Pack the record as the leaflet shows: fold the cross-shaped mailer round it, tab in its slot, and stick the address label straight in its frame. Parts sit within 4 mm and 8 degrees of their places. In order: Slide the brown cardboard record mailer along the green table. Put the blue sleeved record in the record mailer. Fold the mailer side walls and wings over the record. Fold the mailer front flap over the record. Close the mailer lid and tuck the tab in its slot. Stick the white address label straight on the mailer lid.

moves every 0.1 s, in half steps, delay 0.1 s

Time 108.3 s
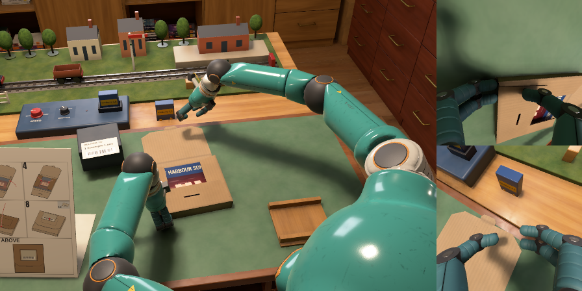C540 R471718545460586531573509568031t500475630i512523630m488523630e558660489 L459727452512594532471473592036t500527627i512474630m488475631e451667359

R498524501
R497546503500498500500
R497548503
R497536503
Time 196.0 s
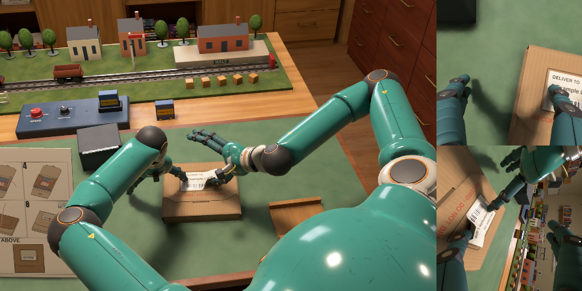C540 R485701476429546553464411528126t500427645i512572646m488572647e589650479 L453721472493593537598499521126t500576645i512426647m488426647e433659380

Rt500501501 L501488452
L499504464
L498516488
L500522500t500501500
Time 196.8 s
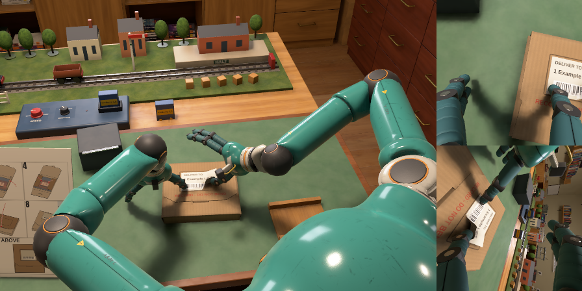C540 R485701476429546553464411528126t500428646i512572646m488572647e589650479 L453721466493592537598499521126t500577645i512426647m488426647e428659375

L506484500t500498501
L531480506
L555488509
L540504508
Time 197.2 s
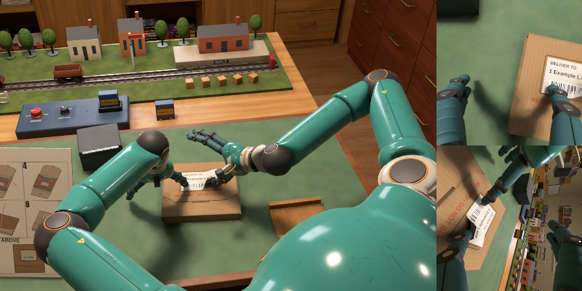C540 R485701476429546553464411528126t500427645i512572646m488572647e589650479 L456719466493593537598499521126t500575646i512426647m488426647e429658377

L514516504
L500522500
L499520498
L499514498
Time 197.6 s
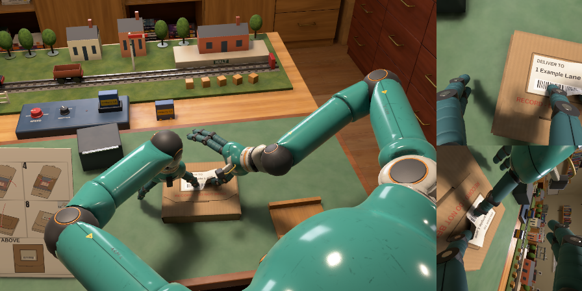C540 R485701476429546553464411528126t500427645i512572646m488572647e589650479 L462721467493593537598500521126t500575646i512426647m488426647e432659379

Rt500501501 Lt500499500
L502498499
L503484503
L503480526
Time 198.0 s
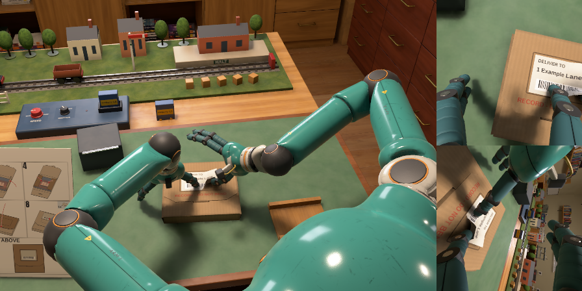C540 R485701476429546553464411528126t500427646i512572646m488572647e589650479 L462721467494593537598498521126t500576645i512426647m488426647e431659379

L505488543
L506504532
L503514513
L498520501
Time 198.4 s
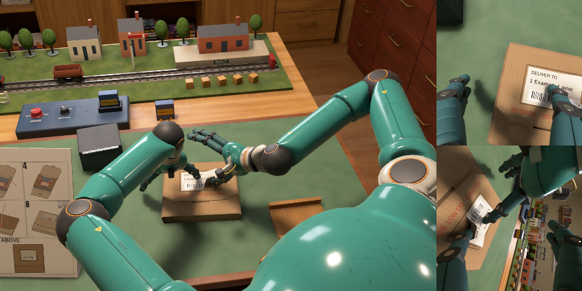C540 R485701476429546553464411528126t500428646i512572646m488572647e589650479 L463719473493593536598500521126t500575646i512426647m488426647e436658384

Rt500499499 L499518498
L499514498
L500510500
Rt500499500 L502496499
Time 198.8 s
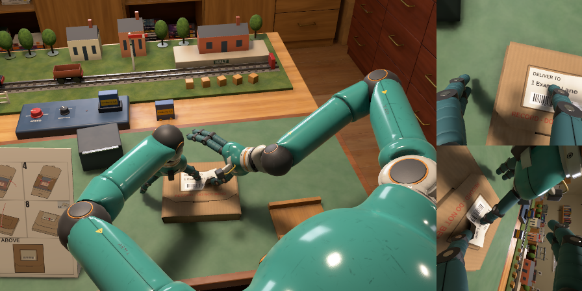C540 R485701476429545553464411528126t500427645i512572646m488572647e589650479 L462721473493593537598499521126t500576645i512426647m488426647e436660384

L500484503t500498501
L488480520
L477488532
L484504524
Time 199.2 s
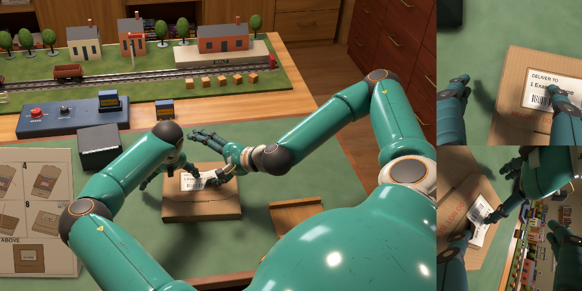C540 R485701476429546553464411528126t500426645i512572646m488572647e589650479 L461719475493593537598500521126t500575646i512426647m488426647e437658385

L495516509t500501500
L500520500
Rt500501500 L499520498
L499518498
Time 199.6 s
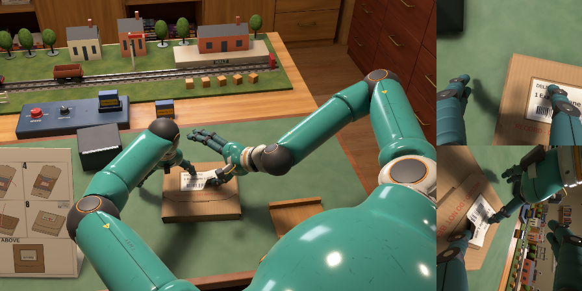C540 R485701476429546553464411528126t500426645i512572646m488572647e589650479 L459721478493593537598500521126t500576646i512426647m488426647e439659386

L502518499t500498500
L502518499
hold
Lt500496502
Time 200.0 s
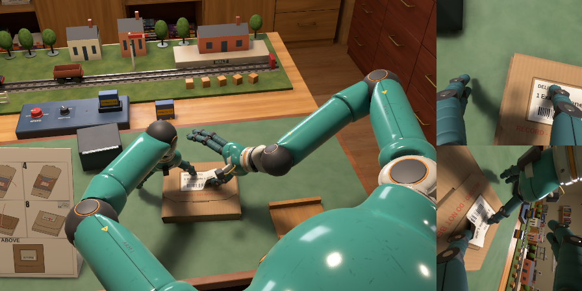C540 R485701476429545553464411528126t500427645i512572646m488572647e589650479 L459722478494592538598497521126t500577644i512426647m488426647e438660386

hold
R500500503 Lt500495502
R498502507492498496500 Lt500495502
R496504511482496491500e506472498 Lt500494503
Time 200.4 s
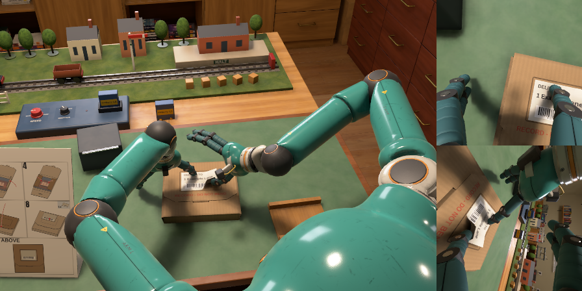C540 R485701476429545553464411528126t500427645i512572646m488572647e589650479 L459722478495592538598497521126t500577644i512426647m488426647e438660386

R493504514480496488500e500466497
R495504512480498488500e504472499
R495504512478498490500e500476497 Lt500494502
R495504512479498491500e497476497
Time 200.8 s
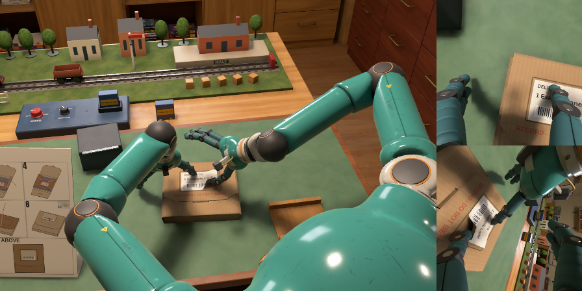C540 R484702478431558544457419539126t500427645i512572646m488572647e590645478 L459722478495592538598497520126t500577645i512426647m488426647e438660386

R493504511479498491500 Lt500493502
R495508509478496490500
R495508512478496490500
R495508512478498490500 Lt500493503
